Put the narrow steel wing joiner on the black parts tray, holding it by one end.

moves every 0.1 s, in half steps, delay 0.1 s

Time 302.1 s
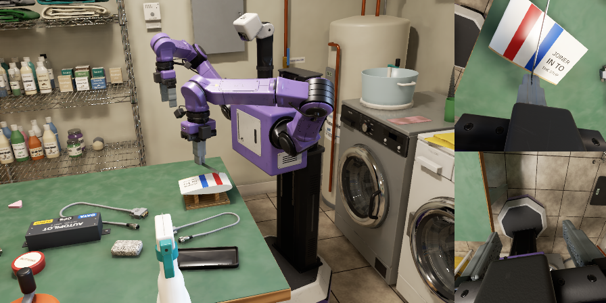C522 R439597612500600500456500590094e460564690 L475620509496600494423494436000e561570506

L495506368491456505500
L495506368491456505500
L497504369493456506500
L497504369493456506500
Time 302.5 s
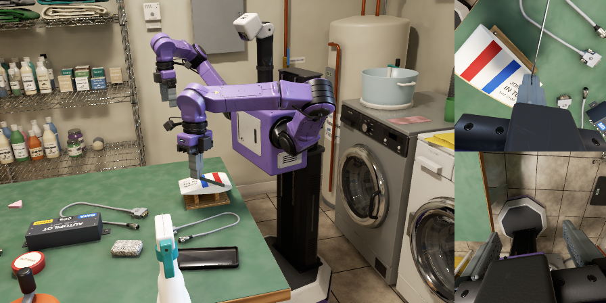C522 R439597612500600500456500590094e460564690 L474621487496599490443489419000e559571505

L497506369493456506500
L497506369492458503500
L497506369492458503500
L496510370493456506500e435506503
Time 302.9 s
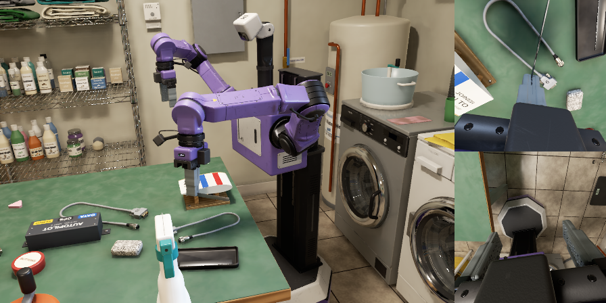C522 R439597612500600500456500590094e460564690 L474622464497599486466485407000e551572505

L497520375493456506500e423506508
L497530379491458505500e416514509
L496536395491462505500e418522506
L496538414491468505500e433532497
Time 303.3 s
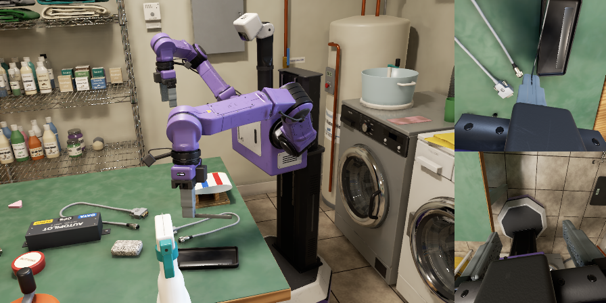C522 R439597612500600500456500590094e460564690 L474626442499598482492482402000e537574505

L497526446494480504500e460526497
hold
L499502493
hold
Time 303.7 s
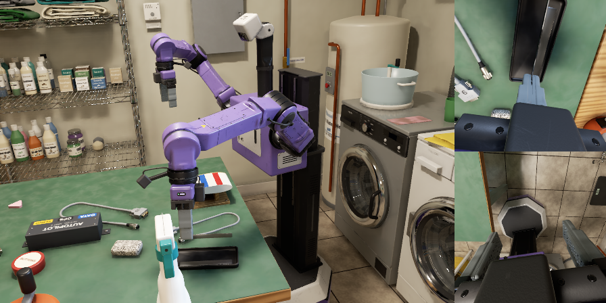C522 R439597612500600500456500590094e460564690 L473631433499598480503480402000e532578505

hold
L496520500500502500500
L494542499500504500500
L494556499
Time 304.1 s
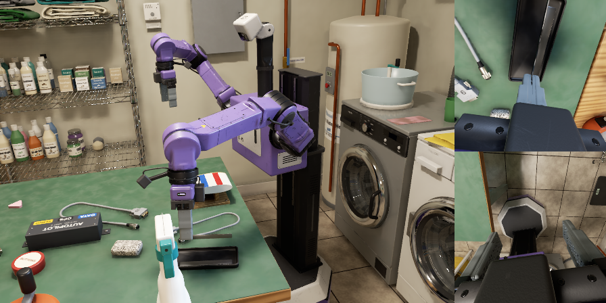C522 R439597612500600500456500590094e460564690 L473632433499598479503479402000e532578505

L496556500
L497544501500502500500
L500532500
L500518500
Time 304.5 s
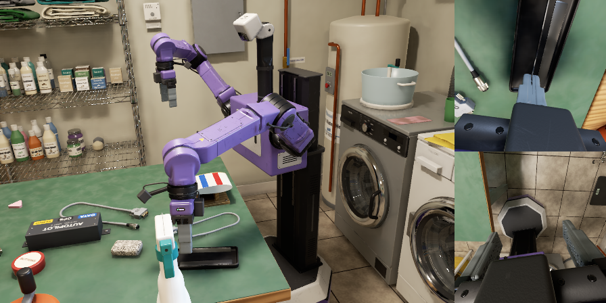C522 R439597612500600500456500590094e460564690 L472641433499598479501479402000e532579504

hold
hold
hold
L502498501500500500513
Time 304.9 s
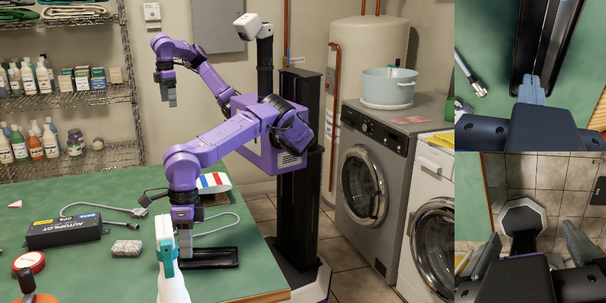C522 R439597612500600500456500590094e460564690 L472643433499598479501479402000e532580504

hold
hold
hold
L500498500
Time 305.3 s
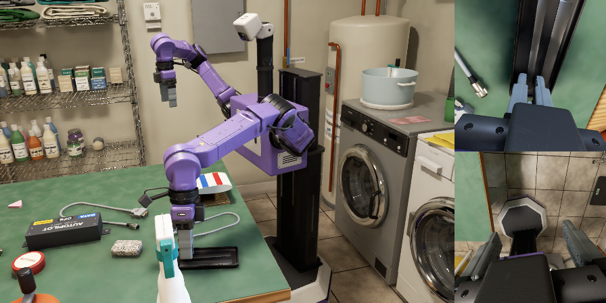C522 R439597612500600500456500590094e460564690 L472643433499598479501479402013e532580504

L499484502
L499468502500500500509
L502448505
L508436512500500500537
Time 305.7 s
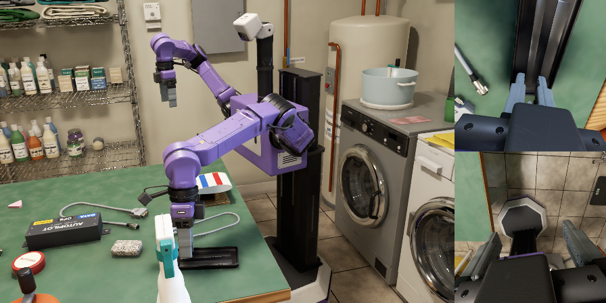C522 R439597612500600500456500590094e460564690 L472640433499598479501479402022e532578504

L518424528e519456526
L527418541500500500540e524438544
L534416549500500500535e521430558
L534422549e518436561
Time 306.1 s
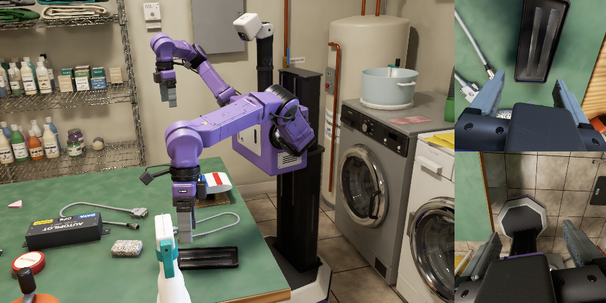C522 R439597612500600500456500590094e460564690 L475627438498598479501479402094e536569511

L524446533e510458544
L512474517
hold
hold
